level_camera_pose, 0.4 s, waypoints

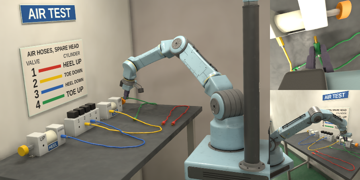R -85 429 1942, -25 93 25, 44 -12 89, 13. Base. Camera 1346, -1 20 98, 100 7 0
R479607735475593525544488589013 B500500500

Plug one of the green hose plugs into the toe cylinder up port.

R479613736475593525544488589000
